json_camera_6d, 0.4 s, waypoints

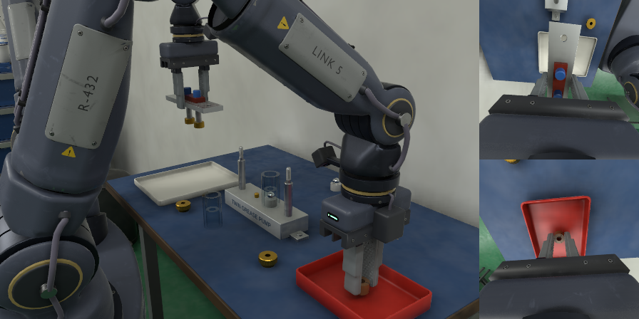R 158 156 575, 3 94 33, 84 -20 50, 21. L -99 -123 925, 3 95 33, -84 20 -50, 43. Base. Camera 367, -3 -94 -33
{"right": {"position": [0.158, 0.156, 0.575], "rotation": [-0.539, -0.261, 0.801, 0.842, -0.199, 0.501], "gripper": 0.021}, "left": {"position": [-0.099, -0.123, 0.925], "rotation": [0.539, 0.259, -0.801, -0.842, 0.199, -0.502], "gripper": 0.043}, "base": [0.000, 0.000, 0.000]}

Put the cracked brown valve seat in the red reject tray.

{"right": {"position": [0.159, 0.160, 0.576], "rotation": [-0.538, -0.261, 0.802, 0.842, -0.200, 0.501], "gripper": 0.017}, "left": {"position": [-0.099, -0.124, 0.924], "rotation": [0.539, 0.259, -0.801, -0.842, 0.200, -0.502], "gripper": 0.025}, "base": [0.000, 0.000, 0.000]}
